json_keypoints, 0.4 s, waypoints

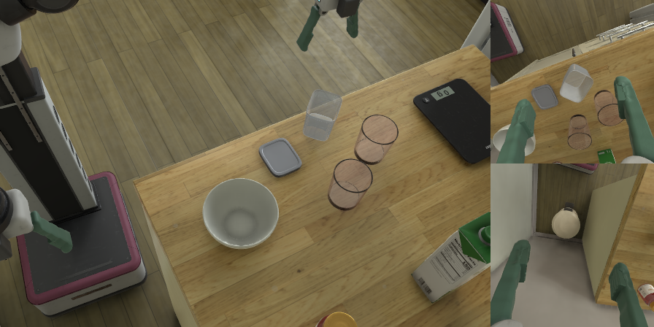R 522 72 286, 0 0 -100, 0 100 0, 100. L 244 698 234, 0 0 -100, 0 100 0, 100. Camera 837 234 888, -48 24 -84, 38 92 5
{"right": {"points": [522.2, 71.5, 406.3, 522.2, 11.5, 286.3, 522.2, 131.5, 286.3]}, "left": {"points": [243.6, 697.6, 353.9, 243.6, 757.6, 233.9, 243.5, 637.6, 233.9]}}

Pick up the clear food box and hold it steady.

{"right": {"points": [522.2, 71.7, 406.3, 522.2, 11.7, 286.2, 522.2, 131.7, 286.3]}, "left": {"points": [265.2, 687.9, 306.3, 249.4, 752.2, 189.6, 294.4, 641.1, 184.0]}}
